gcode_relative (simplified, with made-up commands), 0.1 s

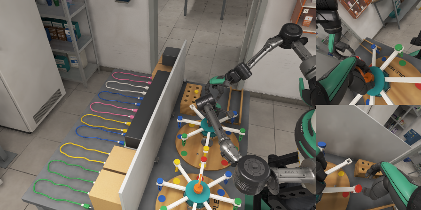R 475 -218 172, 4 4 -100, 91 -42 2, 30, tips 12 23 124, 24 68 125, 6 69 125, -10 41 58, -22 41 52. L 454 -55 156, 2 1 -100, 27 96 1, 23, tips 15 -25 124, 20 -62 125, 4 -63 125, -12 -57 122, -28 -60 109. Base. Camera 451 790 1023, 22 -70 -68, -96 -29 -1

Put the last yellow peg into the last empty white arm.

T1 G91 G1 X14.4 Y-19.1 Z-5.9 A-0.3 B0.2 C1.7 S31.9
T1 M100 (thumb) 0.9 0.8 0.0
T1 M100 (ring) 0.0 -0.5 2.1
T1 M100 (little) 0.4 -0.5 1.8
T2 G91 G1 X0.0 Y0.0 Z0.0 A0.0 B0.0 C0.0 S7.9
